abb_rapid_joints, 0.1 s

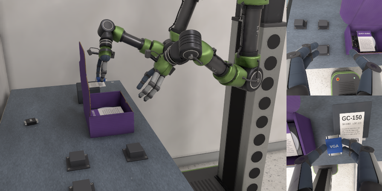R joints 11 12 103 43 -107 91, 558 -236 132, 20 -1 -98, 0 -100 1, 36, tips 0 -27 145, 12 26 147, -12 27 146. L joints 20 -10 134 55 -101 72, 479 227 217, 64 -8 -77, -11 -99 1, 79, tips 0 48 146, 12 -48 146, -12 -47 146. Torso joints 610. Base. Camera 758 1224 594, -25 -90 -36, -96 27 0
T_ROB_R: MoveAbsJ [11.1,11.6,103.2,43.2,-106.7,90.8], vmax, fine, tool0;
T_ROB_R: g_MoveTo 36.3;
T_ROB_R: Set_thumb [0.0,-26.6,144.9];
T_ROB_R: Set_index [11.5,26.4,146.9];
T_ROB_R: Set_middle [-11.5,27.1,146.5];
T_ROB_L: MoveAbsJ [19.6,-9.6,134.0,54.5,-101.3,72.3], vmax, fine, tool0;
T_ROB_L: g_MoveTo 78.5;
T_ROB_L: Set_thumb [0.0,48.3,145.6];
T_ROB_L: Set_index [11.5,-47.8,146.4];
T_ROB_L: Set_middle [-11.5,-46.8,146.5];
Set_torso [610.0];
Set_base [0.0,0.0,0.0];

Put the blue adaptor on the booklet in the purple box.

T_ROB_R: MoveAbsJ [5.7,10.5,104.9,42.4,-104.0,95.3], vmax, fine, tool0;
T_ROB_R: g_MoveTo 21.3;
T_ROB_R: Set_thumb [0.0,-16.6,142.3];
T_ROB_R: Set_index [11.5,17.1,144.9];
T_ROB_R: Set_middle [-11.5,18.7,144.6];
T_ROB_L: MoveAbsJ [17.2,-2.9,134.2,59.4,-101.0,71.8], vmax, fine, tool0;
T_ROB_L: g_MoveTo 68.8;
T_ROB_L: Set_thumb [0.0,46.3,145.6];
T_ROB_L: Set_index [11.5,-45.9,146.4];
T_ROB_L: Set_middle [-11.5,-44.8,146.5];
Set_base [-0.1,0.0,0.0];
